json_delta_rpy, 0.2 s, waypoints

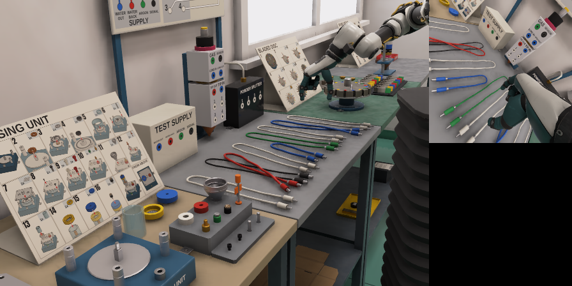R 373 -294 162, 0 0 -100, 100 0 0, 50, tips 15 2 124, 15 91 125, 6 43 75, -10 40 67, -22 39 60. Base. Camera 528 1219 548, 12 -93 -34, -99 -11 -4

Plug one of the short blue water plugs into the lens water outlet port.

{"arm": {"position": {"x": -0.6, "y": -0.2, "z": 0.3}, "rotation": {"roll": 0.0, "pitch": -0.2, "yaw": 0.0}, "thumb": {"thumb_x": 0.1, "thumb_y": 0.4, "thumb_z": -0.1}, "index": {"index_x": 0.0, "index_y": 0.2, "index_z": 0.0}, "middle": {"middle_x": 0.0, "middle_y": 0.0, "middle_z": 0.1}, "ring": {"ring_x": 0.0, "ring_y": 0.0, "ring_z": 0.1}, "little": {"little_x": 0.1, "little_y": 0.0, "little_z": 0.1}}, "base": {"forward": 24.6, "left": 21.8, "turn_left": 2.8}}
